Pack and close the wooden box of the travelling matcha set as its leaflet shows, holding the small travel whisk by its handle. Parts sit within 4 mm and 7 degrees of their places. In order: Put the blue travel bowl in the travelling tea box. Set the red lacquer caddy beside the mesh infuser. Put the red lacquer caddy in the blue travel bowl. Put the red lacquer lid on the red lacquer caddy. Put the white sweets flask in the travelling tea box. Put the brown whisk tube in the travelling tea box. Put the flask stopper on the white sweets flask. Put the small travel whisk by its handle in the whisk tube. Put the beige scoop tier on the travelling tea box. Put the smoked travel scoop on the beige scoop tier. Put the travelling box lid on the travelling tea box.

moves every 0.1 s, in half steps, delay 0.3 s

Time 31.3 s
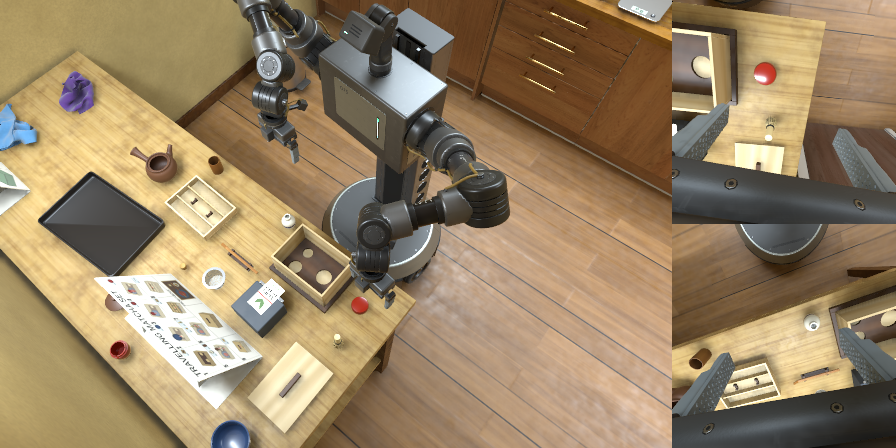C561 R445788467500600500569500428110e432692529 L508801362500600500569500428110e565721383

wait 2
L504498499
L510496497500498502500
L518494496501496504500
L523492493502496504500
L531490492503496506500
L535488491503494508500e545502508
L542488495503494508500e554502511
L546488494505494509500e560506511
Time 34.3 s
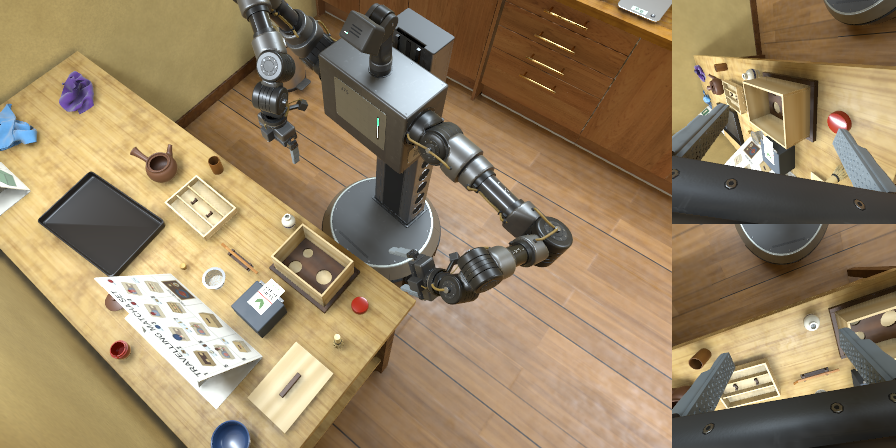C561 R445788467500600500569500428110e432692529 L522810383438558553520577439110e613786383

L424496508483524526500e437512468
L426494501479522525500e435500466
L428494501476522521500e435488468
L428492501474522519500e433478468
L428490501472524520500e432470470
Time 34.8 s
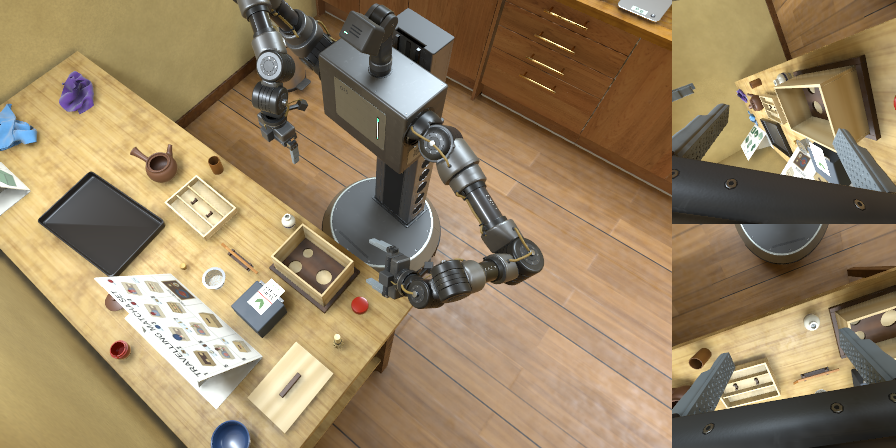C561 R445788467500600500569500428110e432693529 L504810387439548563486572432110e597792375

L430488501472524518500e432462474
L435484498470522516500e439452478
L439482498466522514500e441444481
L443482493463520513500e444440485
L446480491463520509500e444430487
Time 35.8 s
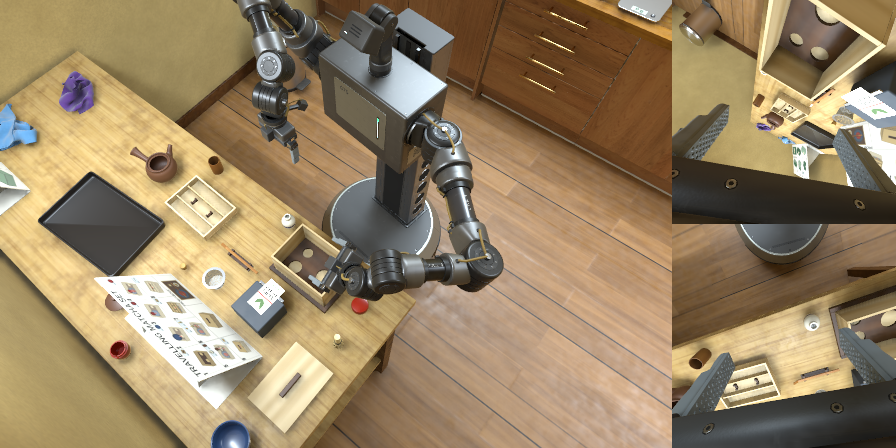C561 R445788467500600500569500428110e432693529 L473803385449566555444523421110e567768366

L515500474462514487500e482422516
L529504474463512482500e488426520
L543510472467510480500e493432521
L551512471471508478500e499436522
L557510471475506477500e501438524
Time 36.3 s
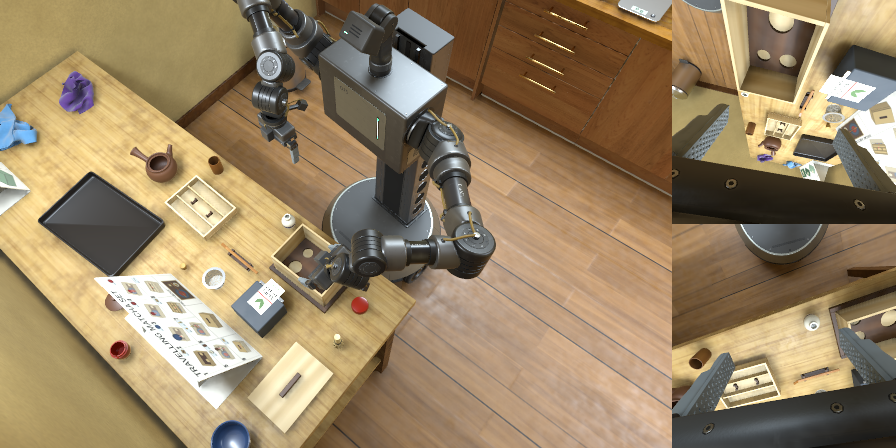C561 R445788467500600500569500428110e432692529 L472801380459583538433501426110e561749370

L561508472477506477500e503444524
L563504472479504478500e505450524
L561502470479502478500e507454523
L559498472481502480500e507458523
L557496475484500482500e507462521
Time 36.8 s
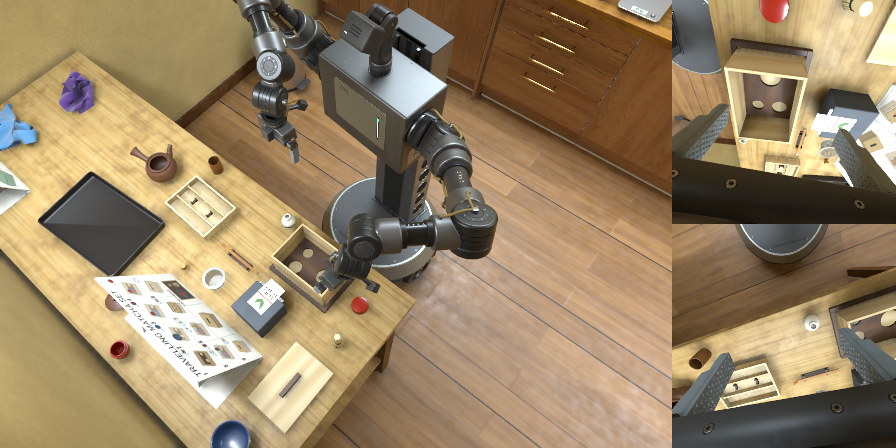C561 R445788467500600500569500428110e432692529 L485804372478595520428497431110e562735375

L554494477488500483500e508466519
L548494480488500485500e506470517
L542492483490500487500e506474517
L536492485493500489500e506480515
L531494488493498491500e506484513
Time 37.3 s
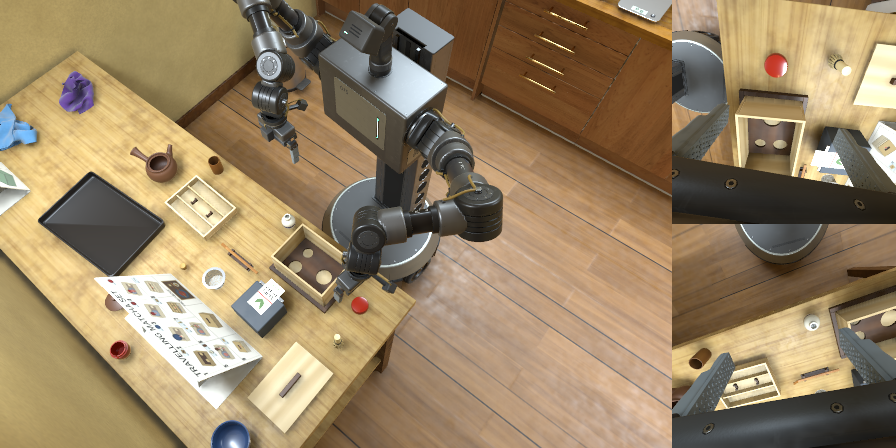C561 R445788467500600500569500428110e432692529 L499803366492599507427499431110e564726380

L525496491e505486509
L517496494496500497500
hold
L502500500500500498500
L500500500
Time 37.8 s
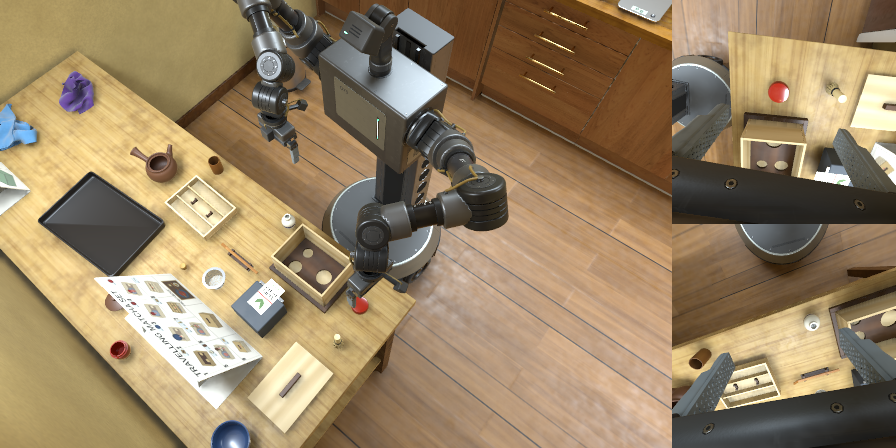C561 R445788467500600500569500428110e432692529 L507802363499600501428500431110e566722383

hold
hold
L498512498500500500462
L494528497
L488556498
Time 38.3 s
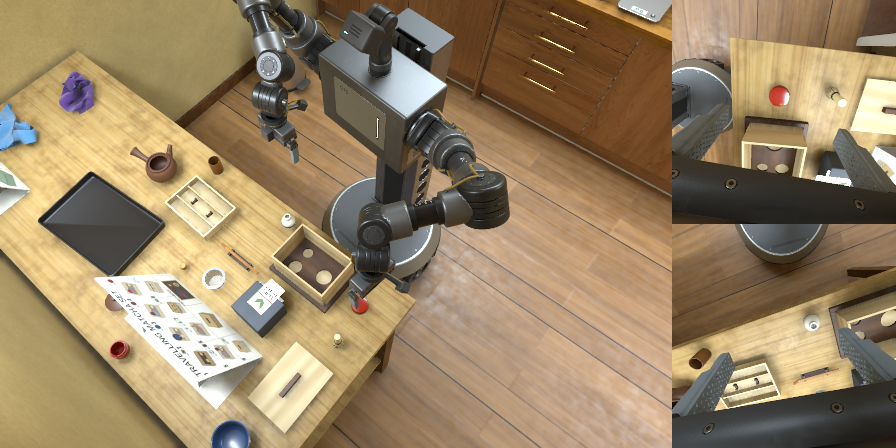C561 R445788467500600500569500428110e432692529 L508802362500600500428500431110e566722383

L484578500500498500500
L481596512
L483600522e486562466
L484602530e484568466
L482600533498498502500e482576466
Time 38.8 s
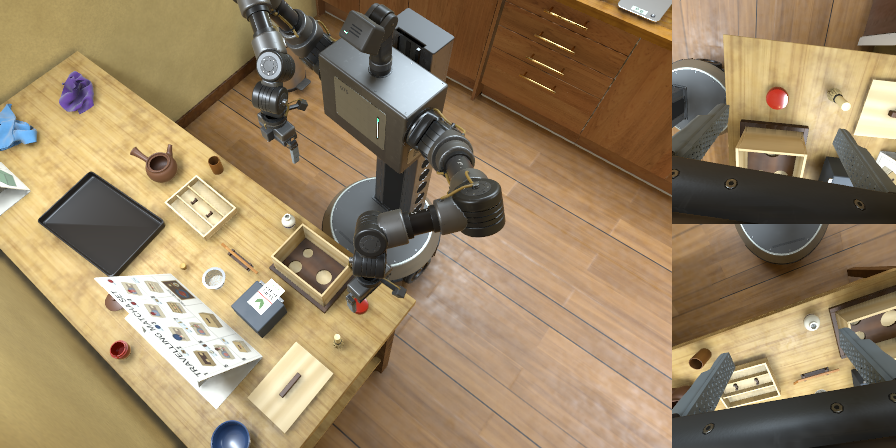C561 R445788467500600500569500428110e432692529 L505813362501600500428501430110e562729378

L482600531e474572471
L483596524500498500500e472572473
L486584516e477564479
L493568509e486554484
L499546504
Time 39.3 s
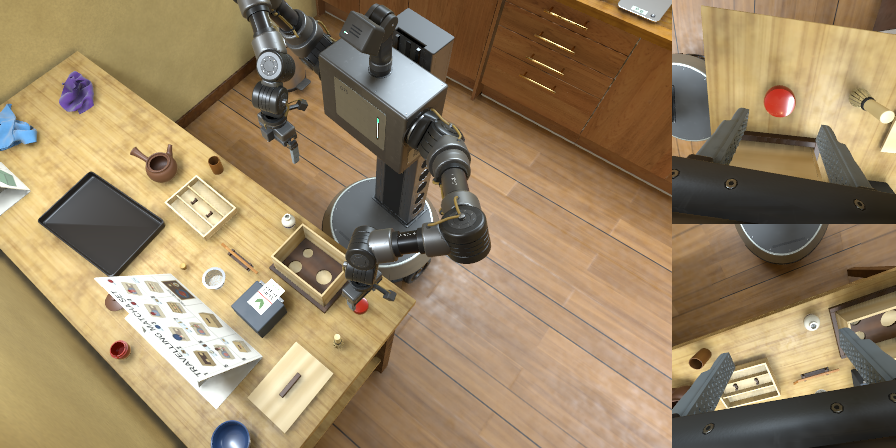C561 R445788467500600500569500428110e432693529 L501838369500600499429500430072e556746370

L500528502
L500514500
hold
hold
hold
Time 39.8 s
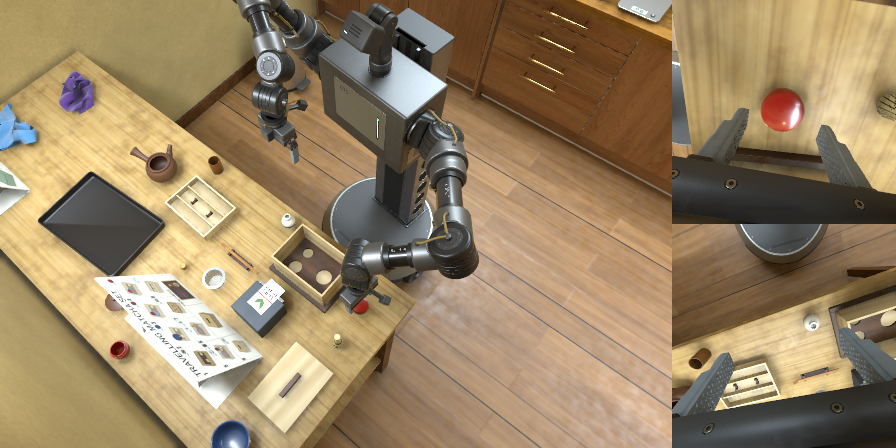C561 R445788467500600500569500428110e432692529 L500851371500600500429500429072e554755368

L500508502
L502520504
L502534502
L500542500
L500536500e499532494
L500524500e503530496
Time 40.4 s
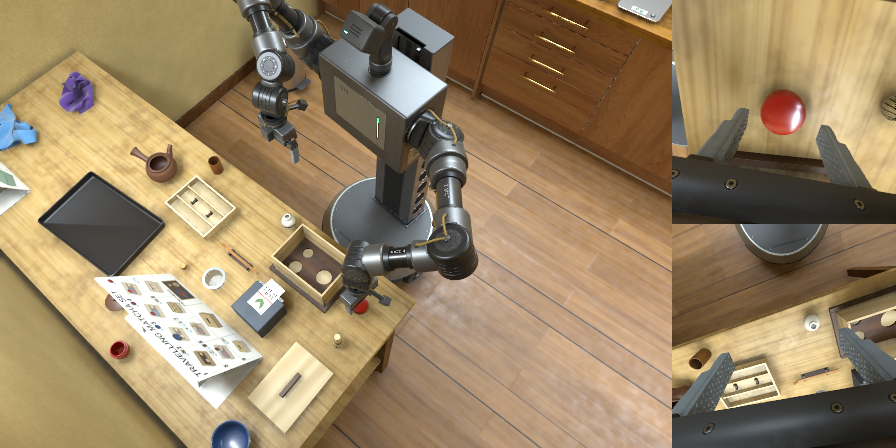C561 R445788467500600500569500428110e432692529 L500854371500600500429500429072e553757367

Le506518497
hold
hold
L500500502500500500478
hold
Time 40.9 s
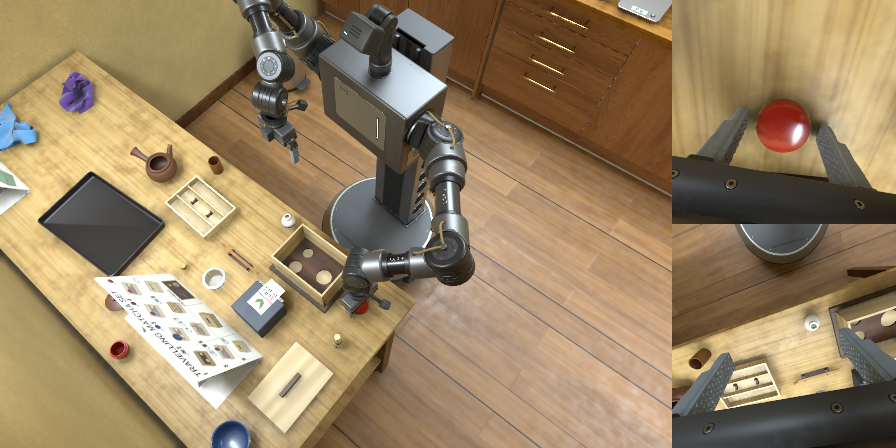C561 R445788467500600500569500428110e432693529 L500860371500600500429500429072e553762367

hold
hold
hold
hold
L498500500500500500496
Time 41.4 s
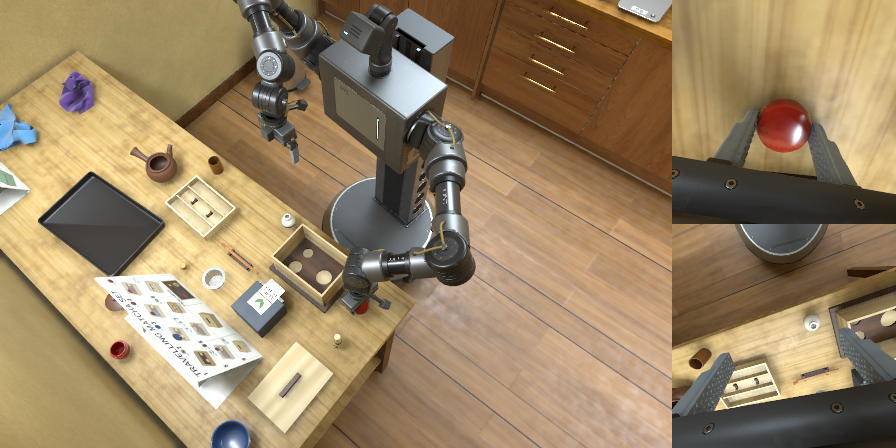C561 R445788467500600500569500428110e432693529 L500860371500600500429500429053e553762367

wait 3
L500484500
L502468500
L502452500
L500448500
L500454500
L500468502
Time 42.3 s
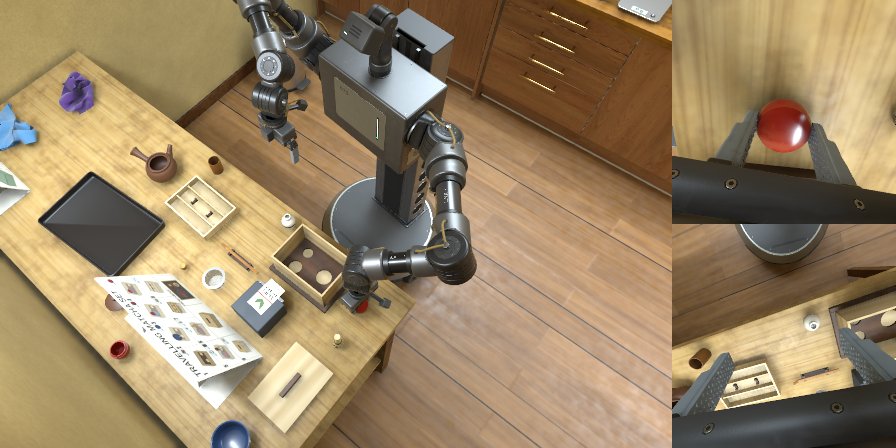C561 R445788467500600500569500428110e432693529 L500855371500600500429500429053e555760367

L500482500
hold
hold
hold
B500500504
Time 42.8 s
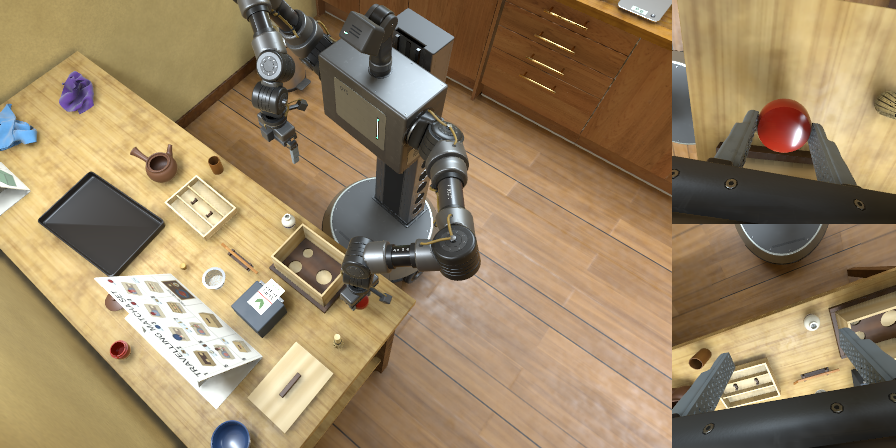C561 R445788467500600500569500428110e432693529 L500848371500600500429500429053e556756368

B500500515
B500500530
L504502499500500502500 B500500546
B500500558
R504500498 L504500499 B500500566
B500500569
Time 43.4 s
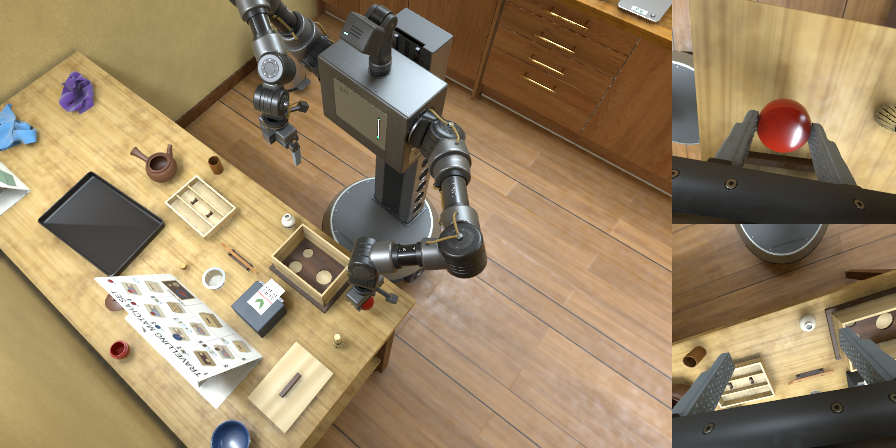C561 R448788462500600500573499432110e431693521 L509848370500600500434500425053e568756371

L500498502 B500500570
R500498502 B500500567
B500500559
B500500547
B500500534
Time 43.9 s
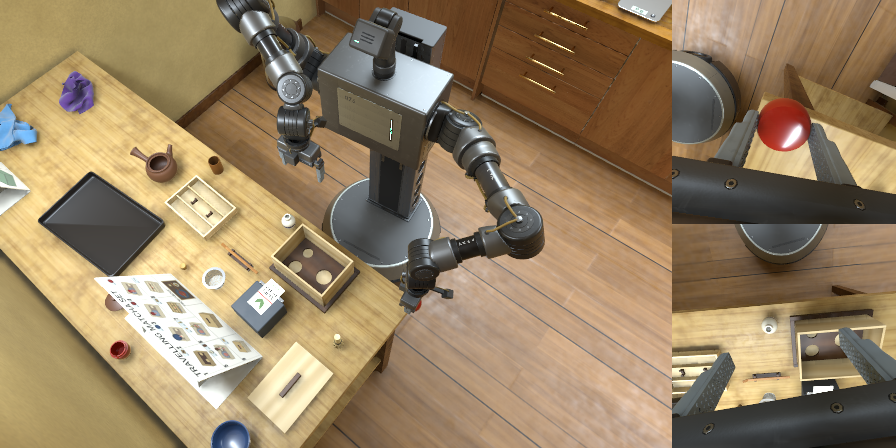C561 R465788444500600500588500452110e434693497 L547848370500600500454500411053e605756386

L496498501 B500500518
hold
R494500503 L494500499
R496500502
L500500500
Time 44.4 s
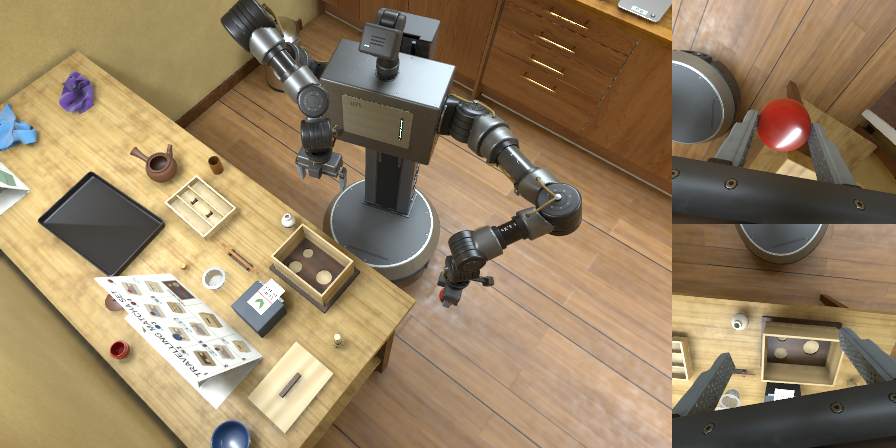C561 R475788437500600500593500464110e437693488 L566848374499600500466500406053e619756395

R502500500
hold
hold
hold
B500500501
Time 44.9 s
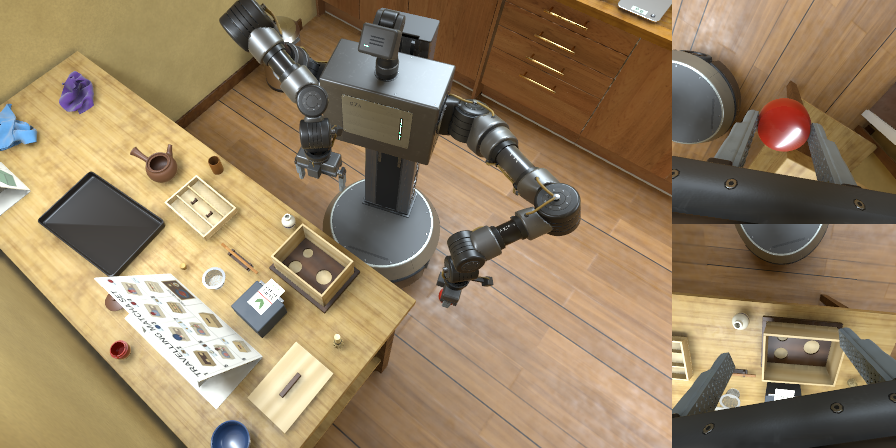C561 R475788437500600500593500464110e437693488 L566848374500600500466500406053e618756395

B503500507
B509500518
B515500531
B520501543
L504502498 B525501553
R504500498 B529502561
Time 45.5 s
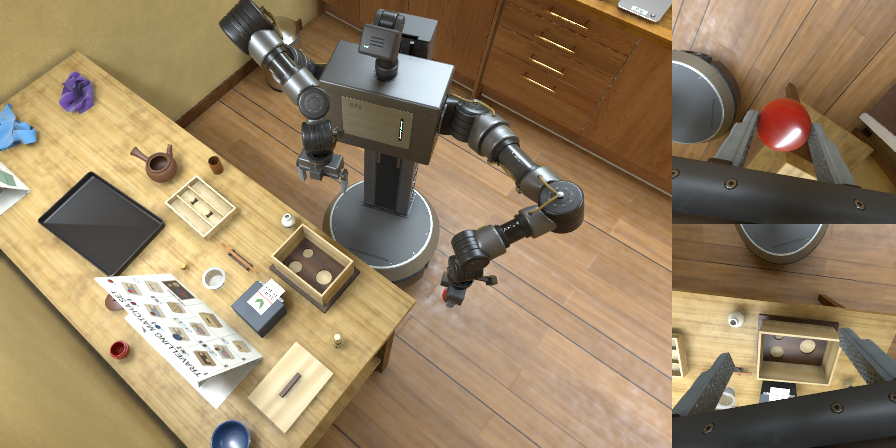C561 R478788432500600500595500469110e437693480 L571848373500600499471499404053e623756396

B532502569
L502502500 B535502573
R502500500 B537503576
B537503578
B536503578
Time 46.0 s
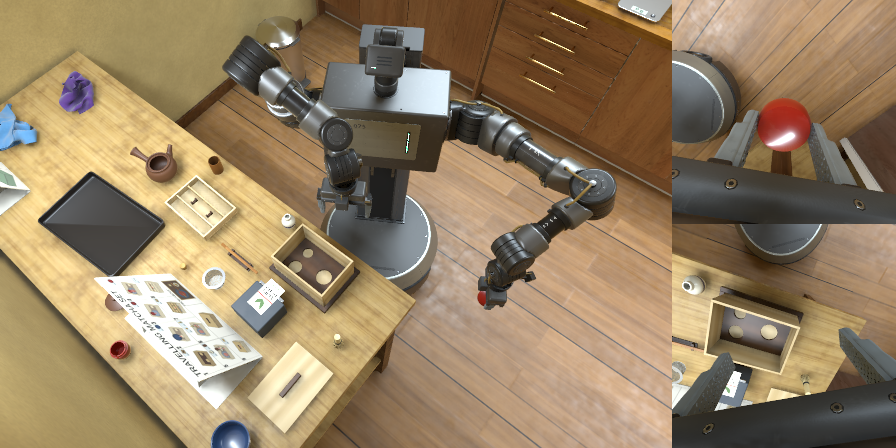C561 R496788408500600500600500492110e445693445 L601848373500600500494500400053e645756407

B535503574
L500498502 B533502568
B530502560
B525502553
B521501544
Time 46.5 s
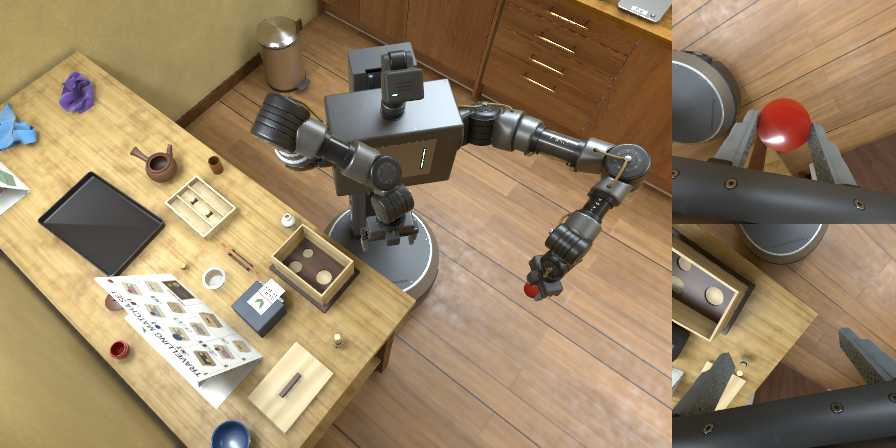C561 R524788385500600500598500520110e465693407 L635849381500600500522500402053e668756427

R499498504 L498498502 B515501532
R496498502 B510501521
L496498499
R494500501 L496498499
hold
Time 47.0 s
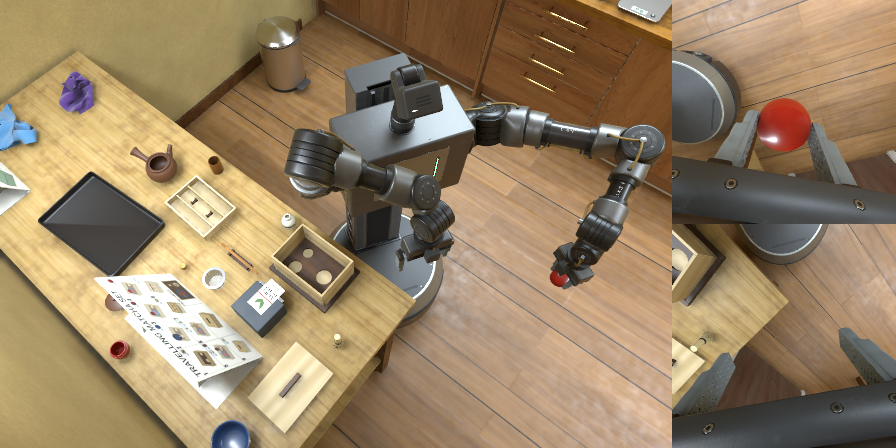C561 R541788376500600500594500534110e479693390 L651849389500600500536500407053e677756439

hold
hold
hold
hold
hold
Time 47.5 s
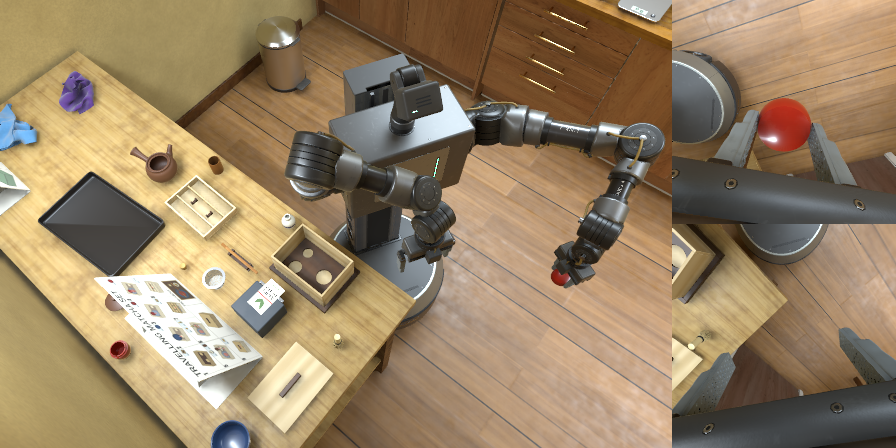C561 R541788376500600500594500534110e479693389 L651848388500600500536500407053e677756439

R489502489500508500500e490508483
R476506473500520500500e478516467
R457512447502544500500e459526451
R438518427504566501500e445538436
R429522416506584501500
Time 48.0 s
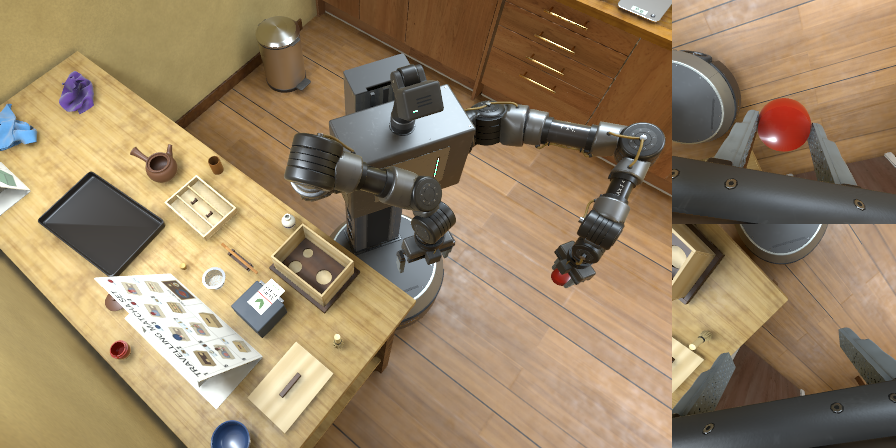C561 R539788374500600500596500529110e477694386 L651848389500600499536500407053e677756439

R431524416506594499500e435550436
R437524419506600497500e434554440
R442524425506602497500
R444524426504602498500
R449522430504602498500
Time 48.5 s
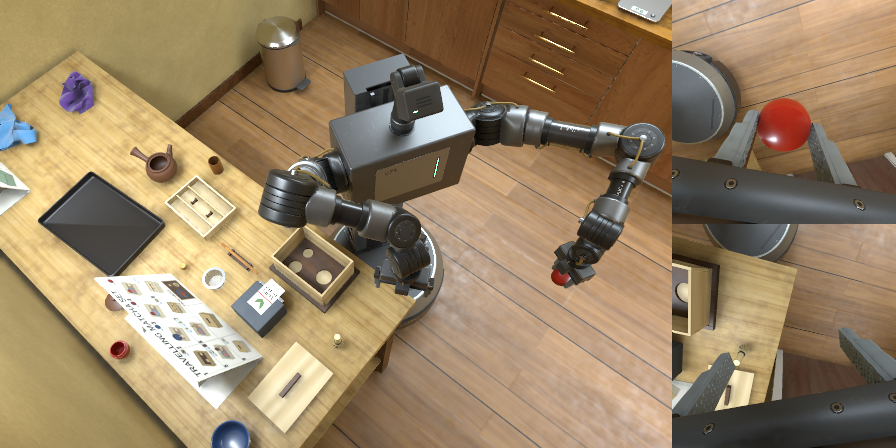C561 R524794355503600505592499461110e462705371 L651848388500600500536500407053e677756439

R451522432503602496500e439554465
R449522434501600494500
R449524432501602494500
R449522434499602494500
R449522436499602494500
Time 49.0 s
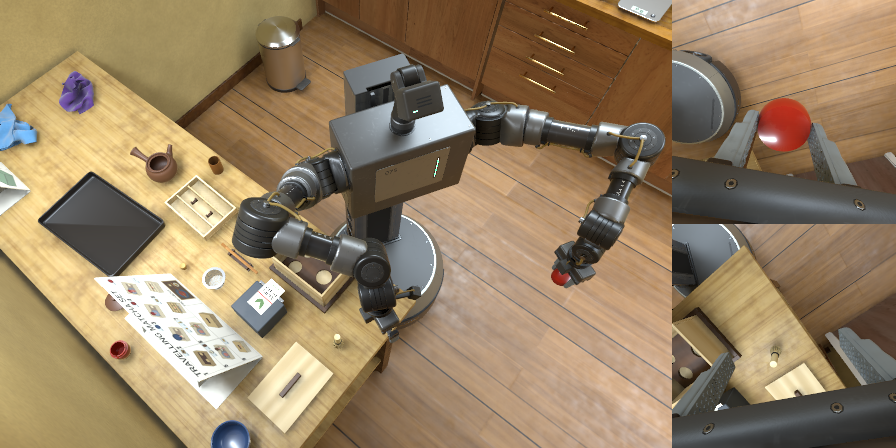C561 R511799338510599503530500405110e447717363 L651849388500600500536500407053e677756439

R447522436497602494500
R447524434497600494500e467528494
R443526431496602497500e475524495
R439526431496602497500e481524492
R435526432494602497500e485526490
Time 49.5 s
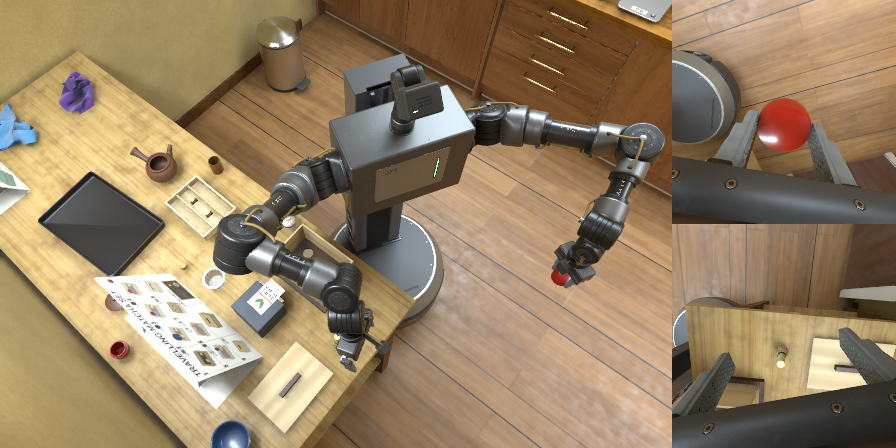C561 R498805322514599492447501415110e436726360 L651848388500600500536500407053e677756439

R431526430492602497500e491526489
R424530427492602499500e498526486
R418532424494598501500e504528483
R412534425494590501500e508528481
R408536427494574501500
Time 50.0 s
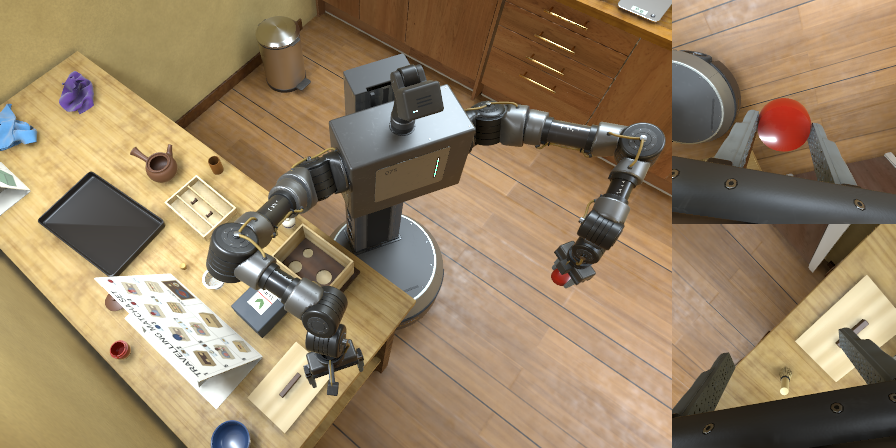C561 R481812305503598480401500485110e433733358 L651849388500600500536500407053e677756439

R404536430496552502500
R401536434498528502500
R399536438
R396534445
R395534453498498500500e475544495
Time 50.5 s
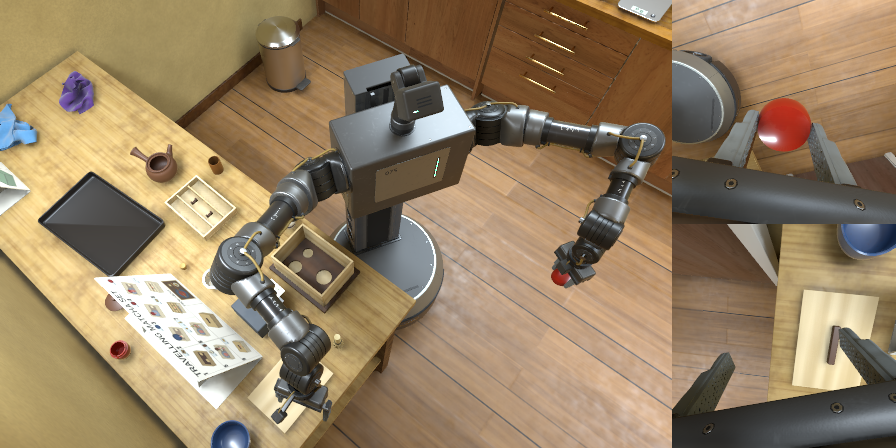C561 R459820288491597479408500540110e433741353 L651848388500600500536500407053e677756439

R392534461e471552496
R389536468e473552495
R390536478e474550499
R396538487
R414542493
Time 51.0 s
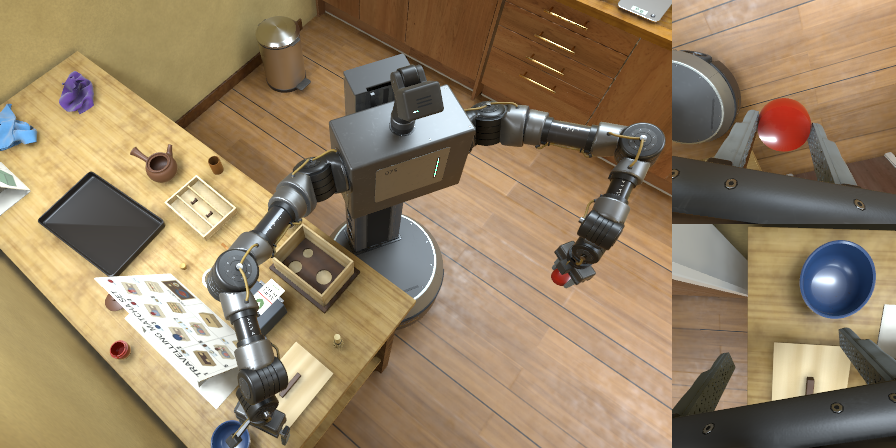C561 R432829277491597479409500540110e428752352 L651848388500600500536500407053e677756439

R439544496e488538498
R467540496e490536499
R485530496
R498516496
hold
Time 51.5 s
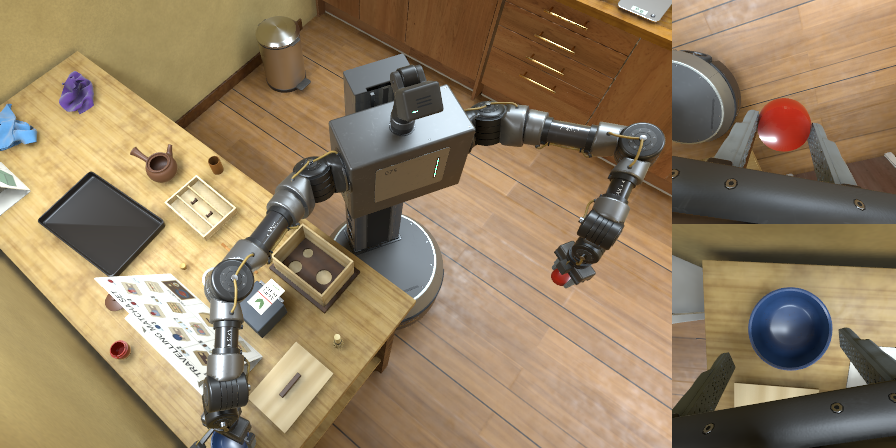C561 R414839276490597478408500540110e424762351 L651848388500600500536500407053e677756439

hold
hold
hold
R498502498
R496506497
R495516495
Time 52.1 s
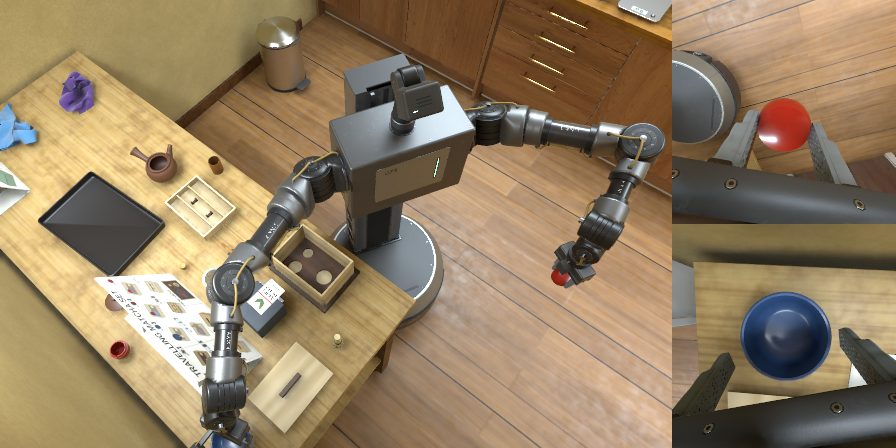C561 R413841275490597478408500540110e424763351 L651848388500600500536500407053e677756439

R497526494
R497530492
R497530494
R497524494
R498516496
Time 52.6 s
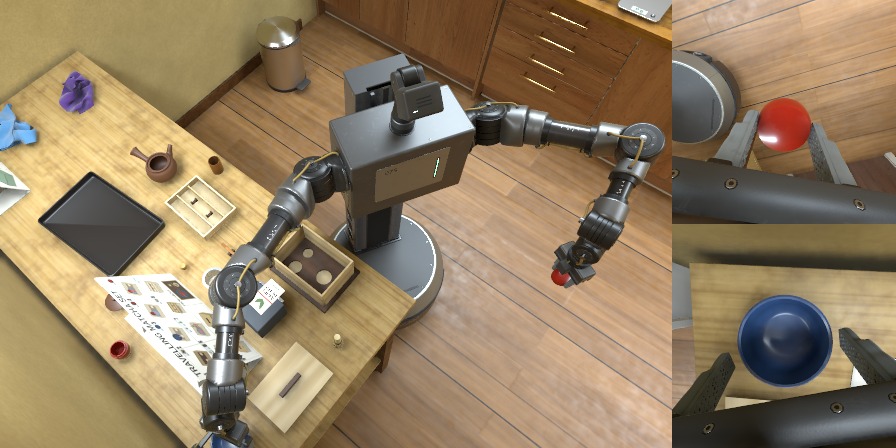C561 R413845274490597478408500540110e426767349 L651848388500600500536500407053e677756439

R500508498
hold
hold
R500498500500500500490
hold
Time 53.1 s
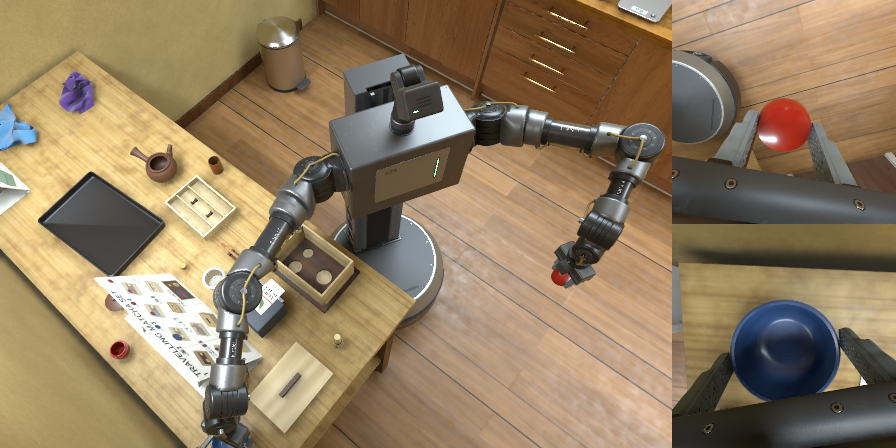C561 R412849273490597478408500540110e428769348 L651848388500600500536500407053e677756439

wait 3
R500500500500500500496
hold
hold
R500484500
R504466501
R521448509498498500500
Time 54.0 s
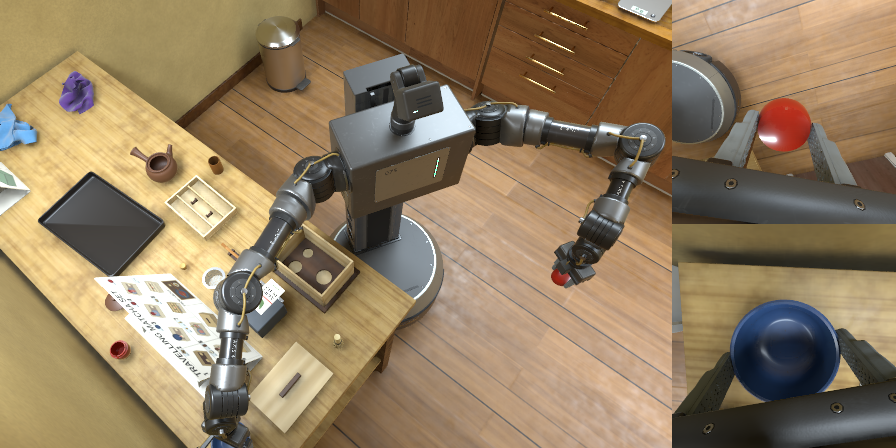C561 R412849273490597478408500540103e428769348 L651848388500600500536500407053e677756439

R545438520498496500500
R575438531500492500500
R596444538500490500500
R610454542500488500500
R614460544502488498500
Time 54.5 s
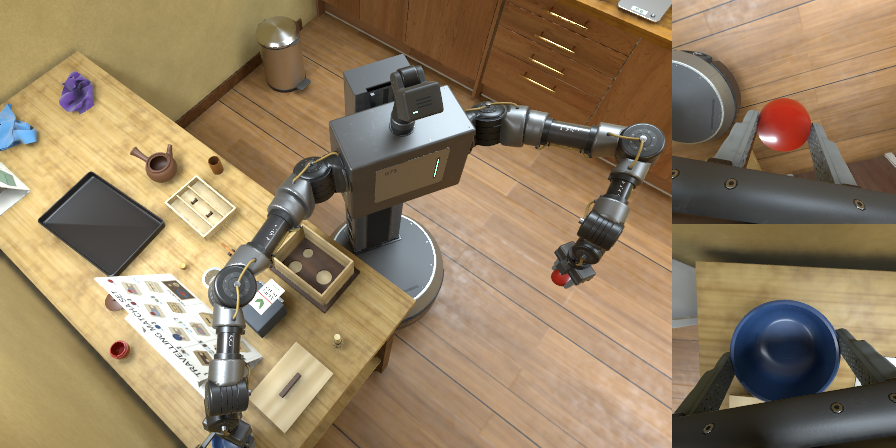C561 R418840275490597477408500538103e423761352 L651848388500600500536500407053e677756439

R616466544502486498500e510470501
R618468543502486500500e524460497
R618470541500484500500e533456494
R618472541502484500500e539464491
R622474541502482498500e547462488
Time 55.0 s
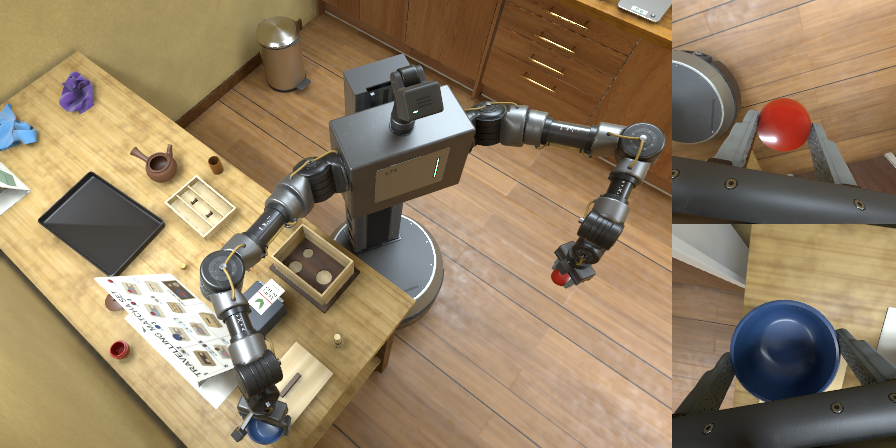C561 R444830285493597476404500529103e423753354 L651848388500600500536500407053e677756439

R620476541502482500500e555458489
R620478541500482500500e561458488
R620478541500482500500
R620478539500482500500
R620480539502482500500
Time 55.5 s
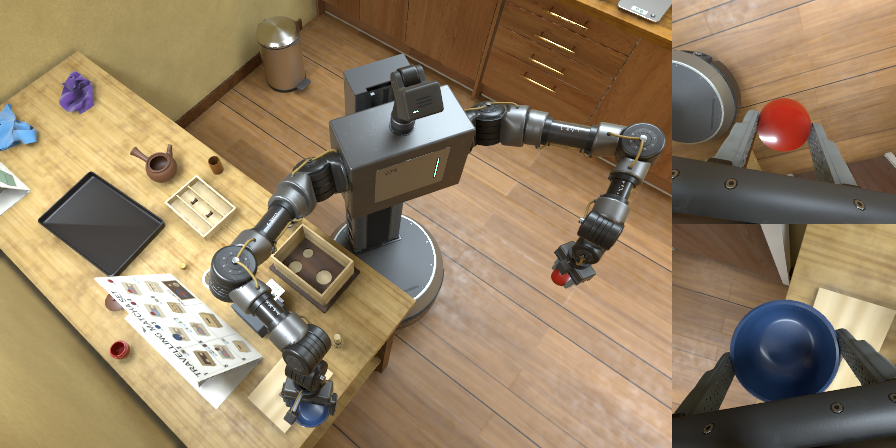C561 R473824294496597476401500515103e435743352 L651848388500600500536500407053e677756439

R622482541502482500500e584464493
R620482541500482498500e587460499
R620480541500482498500e587466501
R620480541500482500500e589478499
R620482541500482500500e593484500
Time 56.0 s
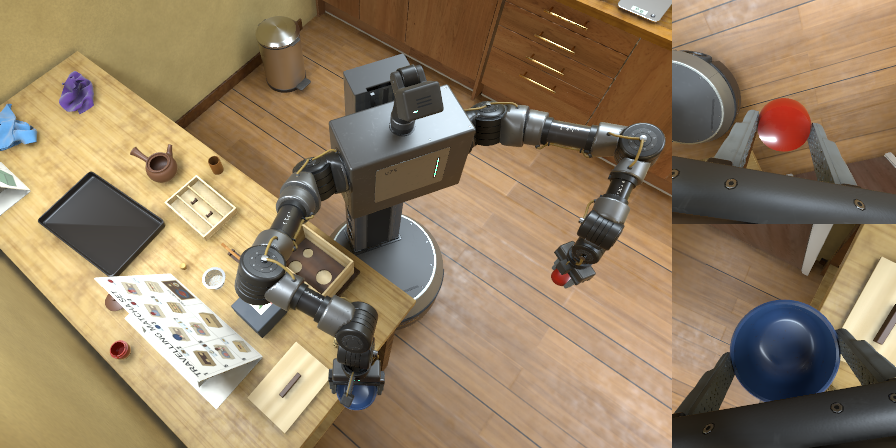C561 R503819304500597476400500500103e454736349 L651849388500600500536500407053e677756439

R618484543500482500500e594486506
R619484545500484500500e594488510
R619482545500484500500e597488516
R617480548500486498500e597490520
R615482550500486498500e596492526
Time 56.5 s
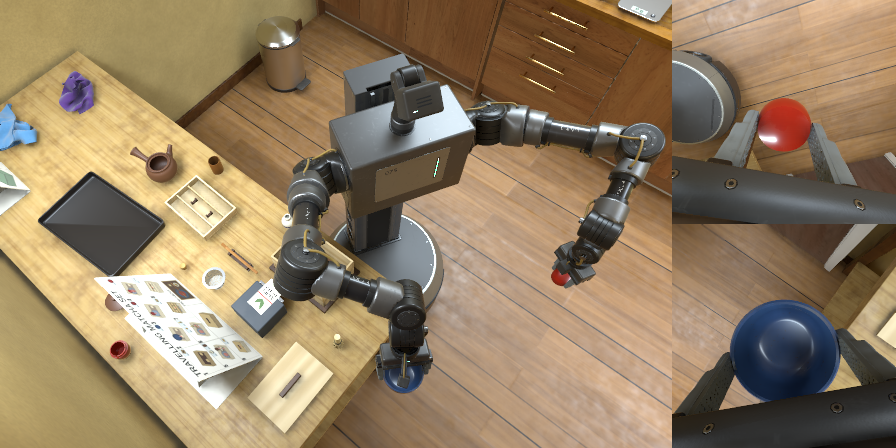C561 R532815313503597476401500485103e476732349 L651849388500600500536500407053e677756439

R614480552500488498500e597492532
R609480551500488500500
R599480548500490500500
R580484542500492500500
R554488531
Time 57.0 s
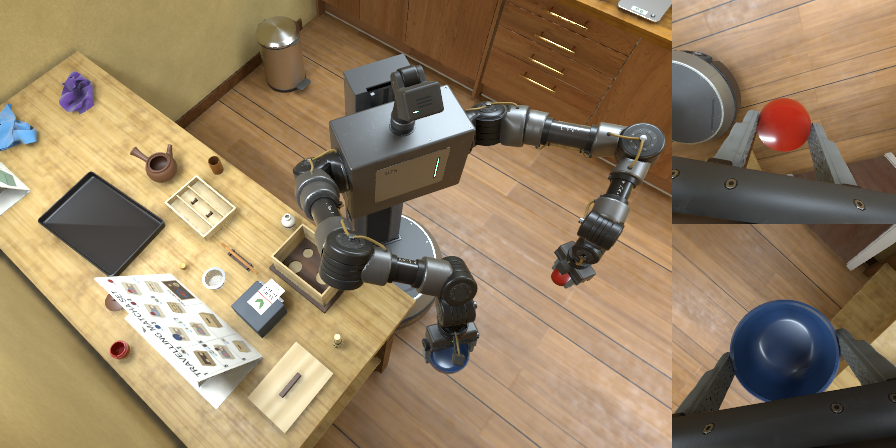C561 R560811325506597477404500474103e500730356 L651849388500600500536500407053e677756439

R533492520
R513494508
hold
R500498500
hold
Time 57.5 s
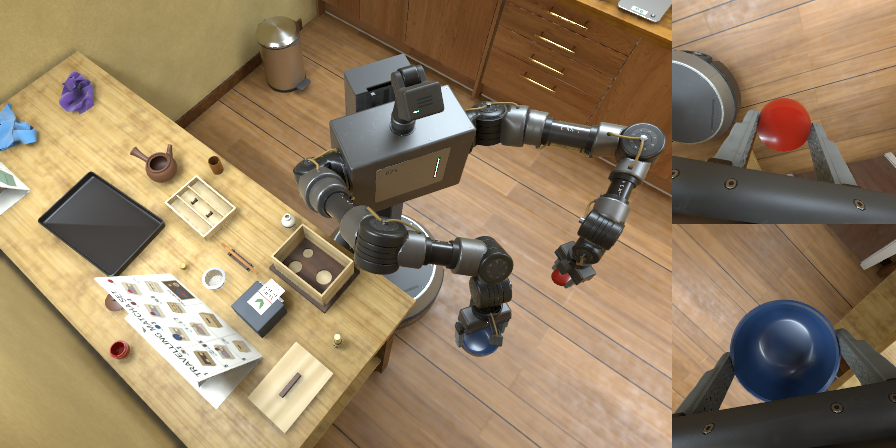C561 R576808333507597477405500469103e512730362 L651849388500600500536500407053e677756439

hold
B498500502
B494500508
B487500519
R499496504498498500500 B480499532
R501494508 L501498508 B473499545
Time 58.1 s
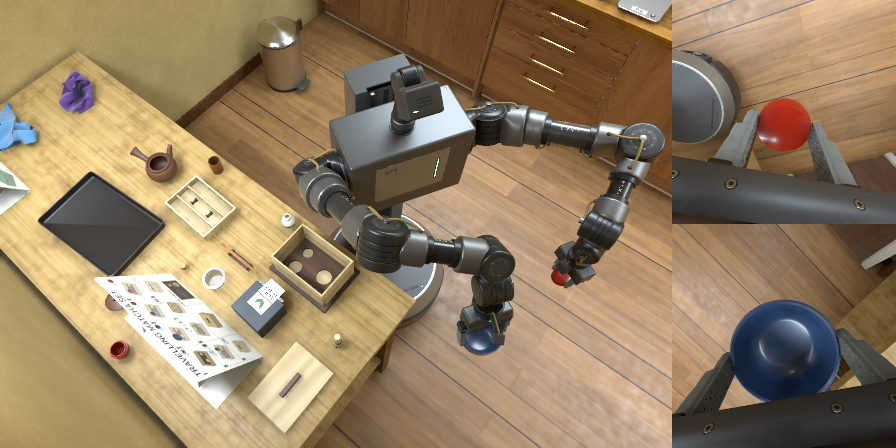C561 R576808333507597477405500469103e512730363 L651849389500600500537500407053e676756440

B467498555
L501498506 B462497564
R500498502 B456496572
B452495576
R499496504 L499496504 B448495579
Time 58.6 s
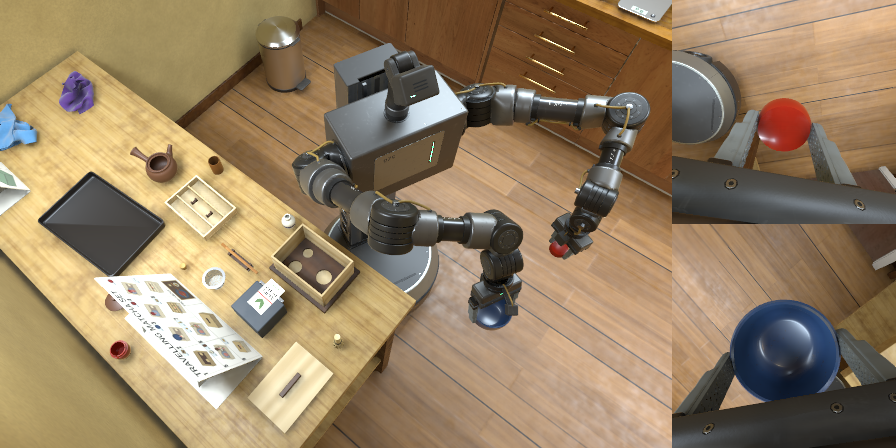C561 R589808356511597478410500456103e521729376 L655849422500600500549500413053e674756475

B444494582
B442494584
B441493585
B440493584
B440493581
